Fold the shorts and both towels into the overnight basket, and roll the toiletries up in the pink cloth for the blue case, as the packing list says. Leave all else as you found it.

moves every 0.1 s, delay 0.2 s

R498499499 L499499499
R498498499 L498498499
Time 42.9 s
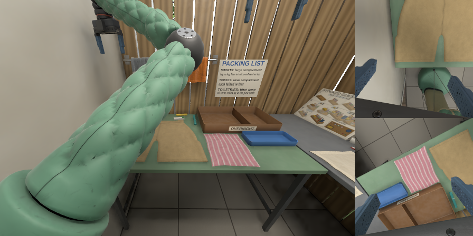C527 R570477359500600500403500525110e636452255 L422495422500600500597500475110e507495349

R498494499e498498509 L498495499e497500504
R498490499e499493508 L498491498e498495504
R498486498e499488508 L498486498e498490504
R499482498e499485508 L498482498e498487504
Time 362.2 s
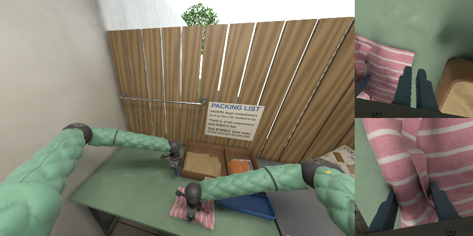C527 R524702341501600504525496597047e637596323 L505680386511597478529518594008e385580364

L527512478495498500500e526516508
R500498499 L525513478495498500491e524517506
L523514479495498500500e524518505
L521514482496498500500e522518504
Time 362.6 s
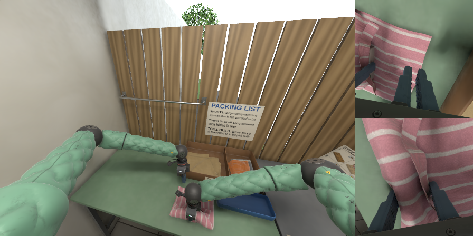C527 R523702341501600504525496597047e637596323 L516686378511595471526525593008e394586368

L518516484497498500500e521518503
R501498499 L516517487
L514517489
R501498498 L511518490
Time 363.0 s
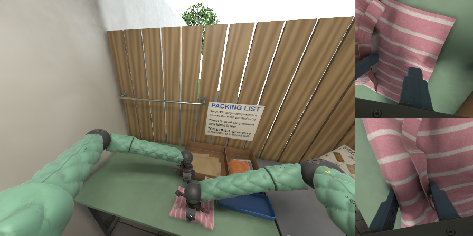C527 R523702341501600504525496597047e637596323 L524693371512593466523530592000e402592369

L509517492500500499500
L508515493
L504509496
hold
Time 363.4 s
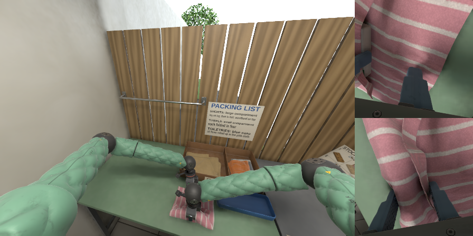C527 R523702340501600504525496597047e637596323 L529701367513593466523531592000e407597369

hold
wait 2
L501499499
L501500499
hold
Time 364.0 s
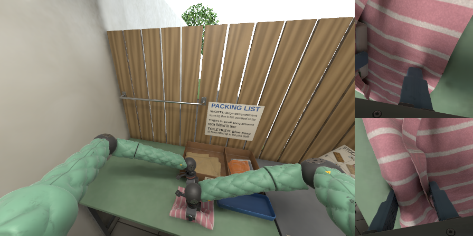C527 R523702340501600504525496597047e637596323 L529703367513593466523530592000e408599369

hold
L500500499
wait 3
L500500500
L500500502
L500500503
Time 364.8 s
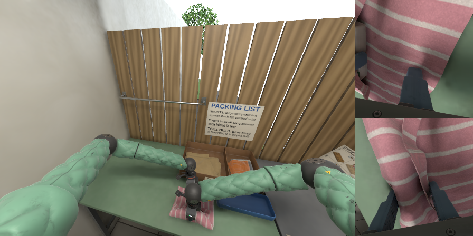C527 R523702341501600504525496597047e637596323 L530703367513593466523530592000e409600369

L500500503
L500500503
L500500503
L500500503
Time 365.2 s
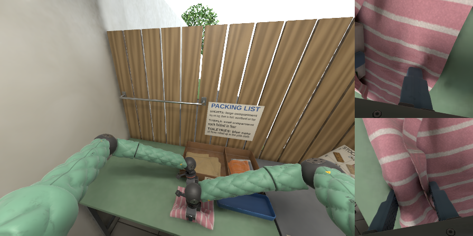C527 R523702341501600504525496597047e637596323 L530704369513593466523531592000e409600369

L500500503
L500500503
L501500503
L501500503
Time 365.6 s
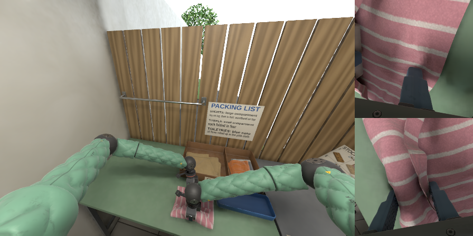C527 R523702341501600504525496597047e637596323 L529704370513593466523531592000e409599369

L500500503
L500500502
hold
hold
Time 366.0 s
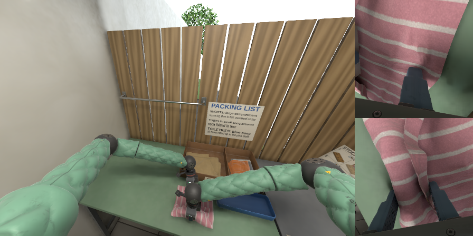C527 R523702341501600504525496597047e637596323 L529704372513593466523531592000e409599369

hold
L500497499
R500500499 L500495498
R500500499 L500493497
R500500499 L500492497
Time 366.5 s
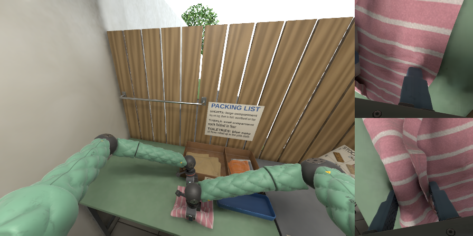C527 R523702341501600504525496597047e637596323 L529703372513593466523531592000e409599369

hold
hold
hold
hold
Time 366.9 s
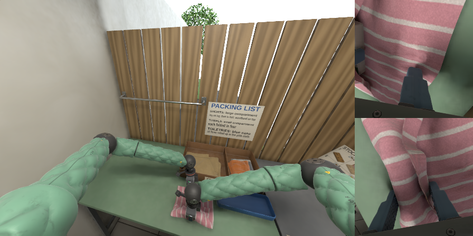C527 R523702341501600504525496597047e636596323 L529701371513593466523530592000e408598369

hold
R501499500501500500525
R502499502
R502499504
R501499504
hold
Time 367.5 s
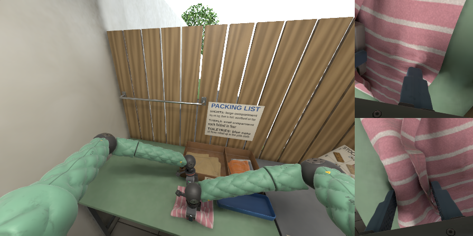C527 R524702341501600504525496597064e637596323 L529701371513593466523530592000e408598369

hold
hold
R501499499
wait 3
R500494498 L497493499500500501510
R500488498501499500500 L493488500500500501521
R500486498 L490485502
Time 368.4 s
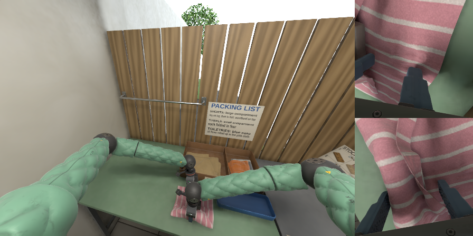C527 R524702343501600504525495597072e637596323 L529701371513593466523530592000e408598369

R500487498502500500500 L487486502501500500504
R500489498 L485487504503501500500
R500491499501500499500e499493503 L482489506505501501505
R500492499501500499500 L479489507506501501500
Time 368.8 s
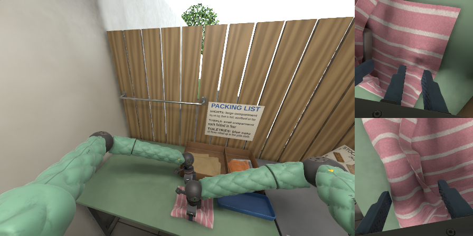C527 R524697342501600506524494597072e638593323 L525696372512593467523530593025e404595369

R500492499502500500500 L477490507507500501505
R501493499502500500500 L475491508507500501500
R501494499 L474492509507501501503
R500496498 L474493508507501501500e484491495
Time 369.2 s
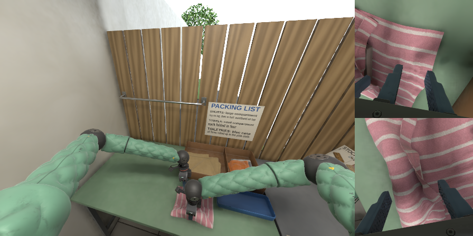C527 R524694342502600508524492597072e638591324 L516692375511596474524522595035e396590367

R500497498501500500500 L475495507507500501500e484490495
R501497499 L477495507507500501500
R501497499 L478495507507500501500
R501497499 L480497506506500500500
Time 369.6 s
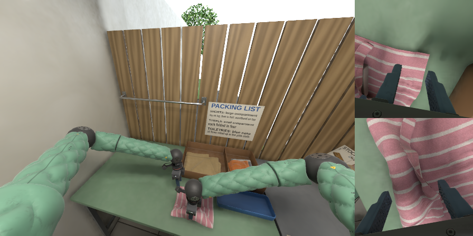C527 R524693342502600509524490597072e638590324 L505690379510598484524513596038e386585364

L481498505506500500500
L483498504505500500500
L486498504504500500500
L492498502
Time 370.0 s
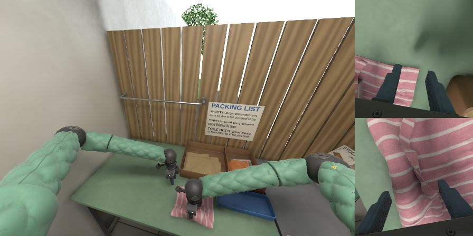C527 R524692342502599510524490597072e639590324 L496689383510599494524504597038e378582360

hold
hold
hold
hold
R501498494
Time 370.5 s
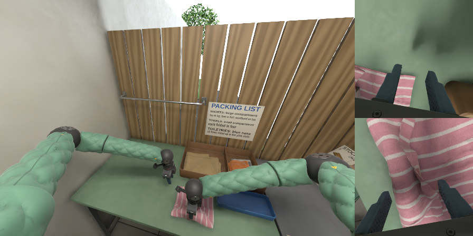C527 R524692342502600510524490597072e639590324 L492689384510599497524500597038e375582358

R501498490 L500498500
R502499489501500499500 L500498500
R503500489 L499499500
R502500489 L499499500
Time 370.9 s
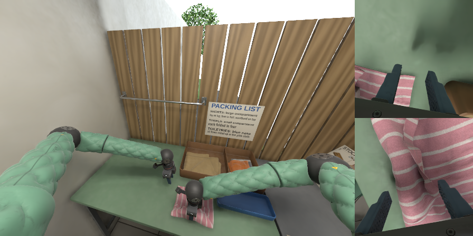C527 R524692340502599510524490597072e639590324 L492688384510599497524500597038e375581358

R502500490501500500500
R502500492 L499498500
R502501493
R501505493 L499498500499500501500
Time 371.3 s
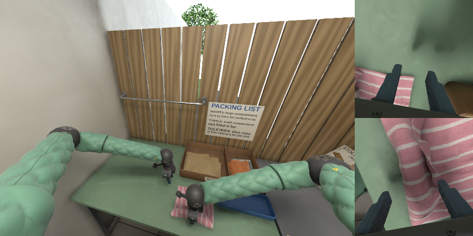C527 R525692336503599511524488596072e640591323 L492689385510599497524500597038e374581358

R501509494e496504501 L499499501
R501511495e497506500 L499499501
R500510497e496507500 L498499500
R498507498 L498498500
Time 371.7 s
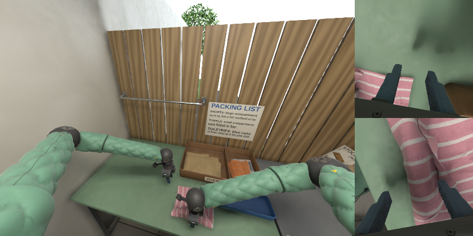C527 R525695334503599511524488596072e640593322 L491689385509599496524502597038e374581358

R494502500 L499498501
R489499502 L499498501
R485499503 L499499500499501500500
R484499503 L498499500
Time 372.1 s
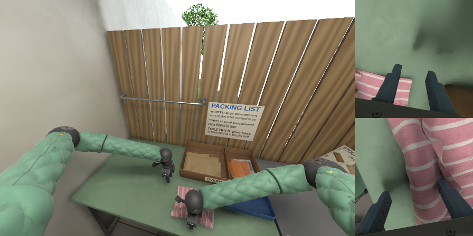C527 R524698334503599511524488596072e638595323 L490689386509599496524502597038e374581358

R485499504 L498498501
R486499505 L499498501
R487499505 L499498500
R488499505 L499498500
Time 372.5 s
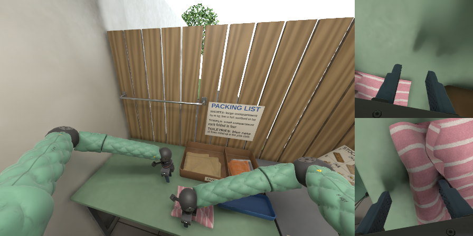C527 R517698336503599511524488596072e633597326 L489689387509599495525502597038e374581357

R488500505 L499498500
R489501506 L499499500499500501500
R490502506e486503506 L499499500
R491504507e487502506 L499498501
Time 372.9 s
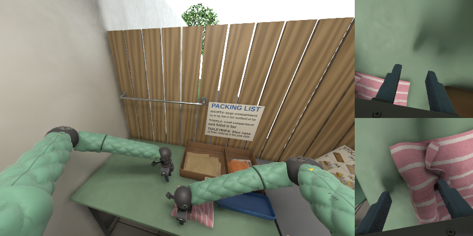C527 R511699339503599511524488596072e627598329 L488689387509599495525503597038e373581357

R492504507 L498498501
R492503508
R493503509 L499499500
R496502508 L499499500
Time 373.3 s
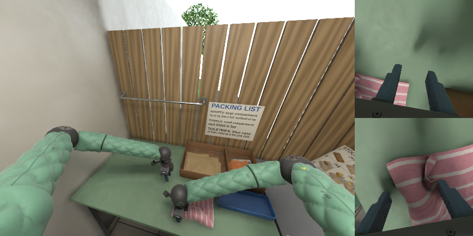C527 R507701342503599511524488596072e623599331 L488689388509599494525504597038e373581357

R499500506 L499498501499500500500
R501497504 L499498500
R502494502 L499498500
R502491501
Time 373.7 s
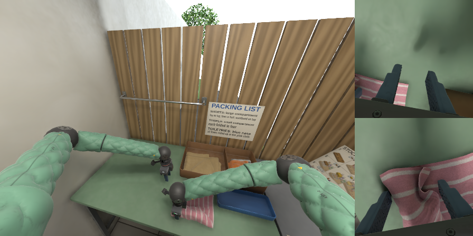C527 R506702346503599511524488596072e621600332 L487689389509599493525504597038e373581357

R501488501 L500498500
R501487500
R502489500 L499499500
R502492499
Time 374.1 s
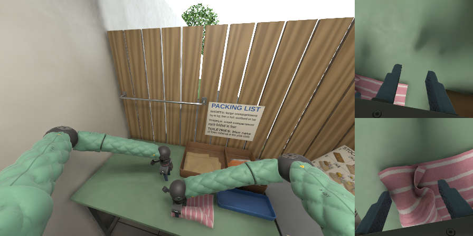C527 R506698347503599511524488596072e621598332 L487689389509599493525505597038e373581357

hold
L501498498
hold
hold
R501499499
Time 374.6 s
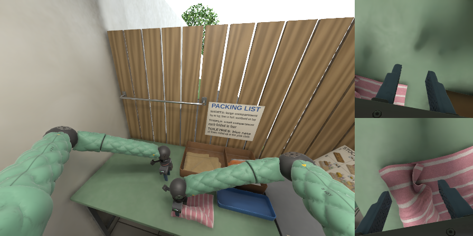C527 R506696347503599511524488596072e622596332 L486689389509599493525505597038e373581357

R503496499500500500496 L502499498
R507490500500500501500 L505499497
R511484501500500502491 L507499495e510501506
R515482502499500503500 L509499494
R517484502499500504496 L509499494501499500500
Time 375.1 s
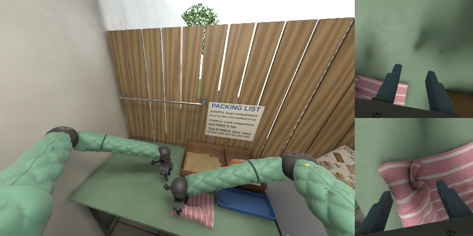C527 R508693347502599511524489596063e624595331 L488689389509599493525505597038e373581357

R519489503499500504500 L509500494
R522494503499500504496e523492488 L509500494501500499500
R524497503499500504500 L509501495
R527498503499500504495 L509501494501500500500
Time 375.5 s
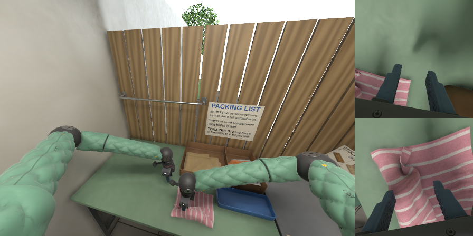C527 R515688349497599510525491597055e633591327 L491689387509599494524504597038e375581359

R531499504499500505500 L509501494501500500500
R533499504500500505496 L509501493501500500500
R533499504500500505500 L508501494501500500500
R532499506499499505496 L508501494501500500500
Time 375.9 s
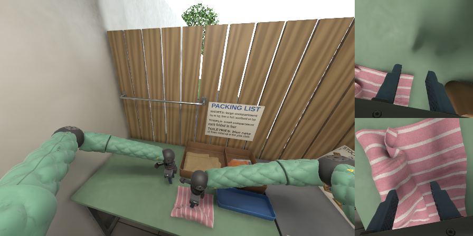C527 R528688351490599508525494597046e646588319 L494690385509599495524502597038e378582360

R532499507499499505500e524493479 L509502494501500499500
R527499507499500504500 L511503494
R525500509500500504500 L511504494501500500500
R522504510500500504497 L512504494
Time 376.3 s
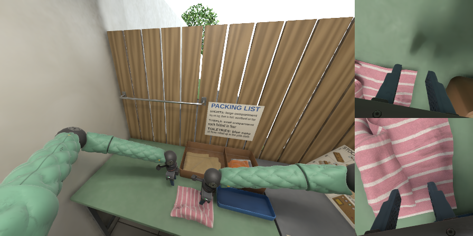C527 R540688354483598507524497597042e657586309 L497692383510599496524501597038e379584361

R520508510500500504500 L513504494
R518511511500500503500 L514505494e518506508
R515513510500500503500 L514506494e518505508
R513514509 L512506495
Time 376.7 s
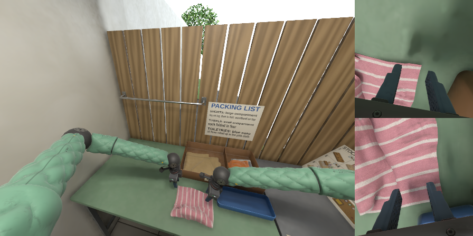C527 R549691359477597507525499597039e664586302 L503694381510599497524501597038e383586363

R512513509500500502500 L511505495
R508508506 L508503496
R504503503 L503501497
hold
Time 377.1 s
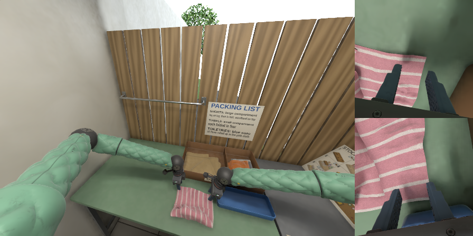C527 R555697363474596506525500597039e665588299 L508697379510599497524501597038e388588365

hold
hold
hold
hold
L500499500
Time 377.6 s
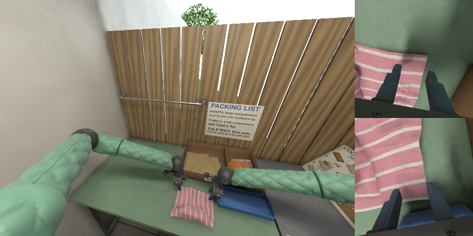C527 R555697364474596507525500597039e666589299 L508697379510599497524500597038e389589365

hold
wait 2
R499504498 L500504498
R500510498501500501500 L500510496501500500500
R500514498e495509503 L501514495
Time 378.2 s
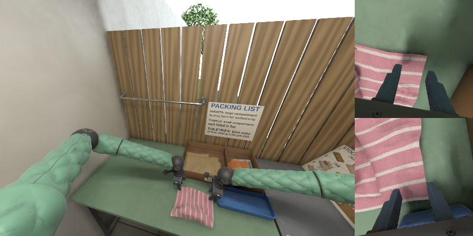C527 R555697364474596507525500597039e665589299 L508697379510599497524501597038e389589365

R501512499 L501512496
R500506499 L501507497
hold
hold
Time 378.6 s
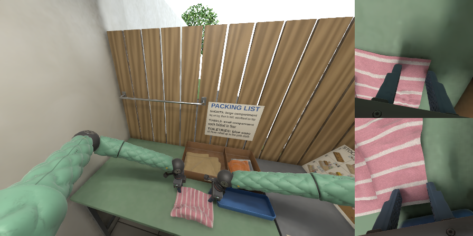C527 R555702364473596507525500597039e665591299 L508703378510599498524500597038e390592365

R500499499
hold
R500500499 L499500499
R500501499 L499501499
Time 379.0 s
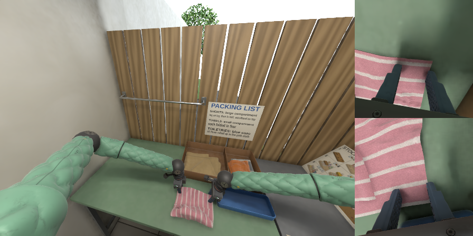C527 R555703364473596507525500597039e665591299 L509703378510599498524500597038e391592365

R500502499 L500502499
R500502499 L500501499
R500502499500500500497 L500501499
R500502499500500500509
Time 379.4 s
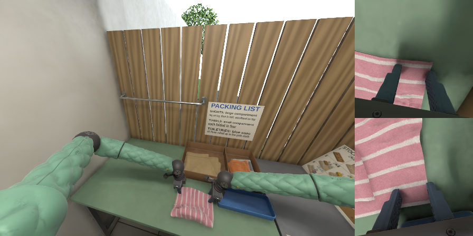C527 R555704364473596507525500597039e664592299 L509704378510599498524500597038e391593365

hold
R500502499
hold
L500501499
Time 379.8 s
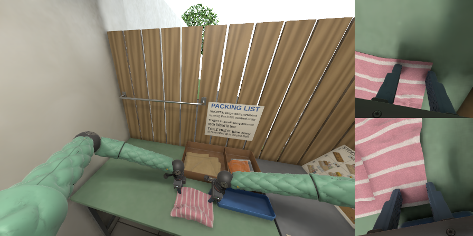C527 R555704364473596507525500597038e664592300 L509704378510599498524500597038e391593365

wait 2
R500502498500500500495 L500501499500500499495
R499502497 L499501498
R499502497500500500490 L499501497500500500493
R500502496 L499501497
R500502496500500500497 L499501497500500500497
R499502496 L499502496
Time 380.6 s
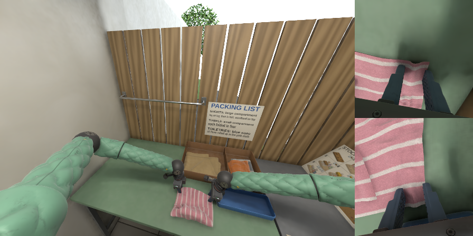C527 R555704364473596507524500597028e664592300 L508704378510599498524500597028e391593365

R499502496500500500496 L499501496500500500495
R499502495 L499501496
R499502496500500500495 L499501497500500500497
R499502496 L499501496
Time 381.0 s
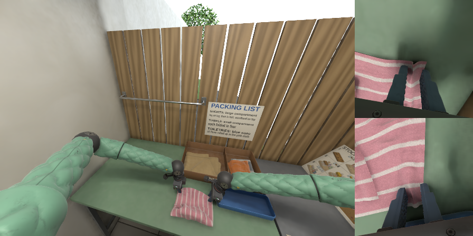C527 R555704363473596507524500597021e665592299 L508704377510599498524500597020e390593365

R499502496500500500496 L499502496500500500495
R499502495 L499501496
R499502495500500500494 L499501495500500500494
R499502493500500500494 L499502493500500500494
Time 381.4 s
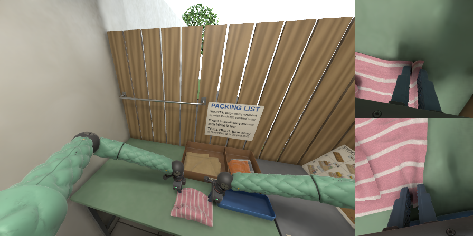C527 R555704362473596507525500597012e665592299 L508704376510599498524500597012e390593365

R499502494500500500495 L499502494500500500495
L499501496
L499501497
hold
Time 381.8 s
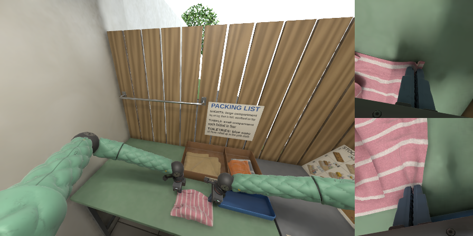C527 R554704360473596508525499597002e665593298 L508704375510599498524500597002e390593364

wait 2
R500499497 L499498498
R499495496499500499500 L499494498
R499491497 L500490498
R499488497 L500487497
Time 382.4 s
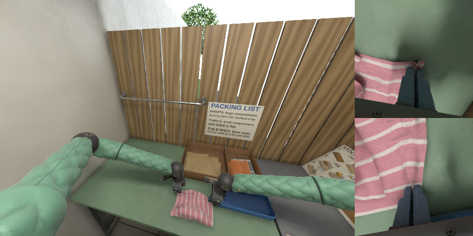C527 R554703360473596507525500597002e666593298 L507704374510599498524500597002e389593364

R499487497 L499486496
R499486496501499499500 L499486496501500500500
R499485496502499499500 L499486496502500500500
R499485495502500499500 L499485494503500499500
